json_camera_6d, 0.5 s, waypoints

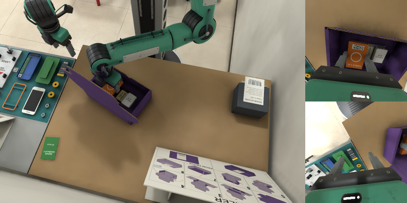R -362 -215 903, 1 42 91, 86 45 -22, 78. L -172 -65 912, 1 38 93, 82 53 -23, 55. Base. Camera 876, -2 -38 -93
{"right": {"position": [-0.362, -0.215, 0.903], "rotation": [0.505, -0.786, 0.357, 0.863, 0.454, -0.221], "gripper": 0.078}, "left": {"position": [-0.172, -0.065, 0.912], "rotation": [0.575, -0.760, 0.303, 0.818, 0.527, -0.229], "gripper": 0.055}, "base": [0.000, 0.000, 0.000]}

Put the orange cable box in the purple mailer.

{"right": {"position": [-0.402, -0.126, 0.880], "rotation": [0.369, -0.804, 0.466, 0.929, 0.323, -0.179], "gripper": 0.078}, "left": {"position": [-0.172, -0.052, 0.942], "rotation": [0.575, -0.759, 0.306, 0.818, 0.526, -0.234], "gripper": 0.069}, "base": [0.000, 0.000, 0.000]}
